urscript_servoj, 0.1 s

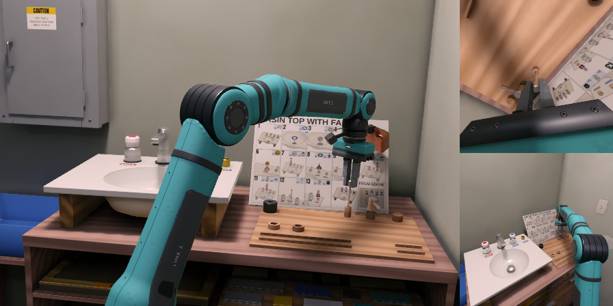R joints 45 21 75 0 83 4, 636 -573 932, 0 1 -100, 76 65 1, 14. Base. Camera -841 -192 1328, 98 -2 -21, -2 -100 3
servoj([0.7858, 0.3724, 1.3114, 0.0071, 1.4546, 0.0736])
rq_move(222)
set_base([0.000, 0.000, 0.0000])

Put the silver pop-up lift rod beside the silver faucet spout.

servoj([0.7763, 0.3649, 1.2527, 0.0070, 1.5199, 0.0836])
rq_move(237)
set_base([0.000, 0.000, 0.0001])
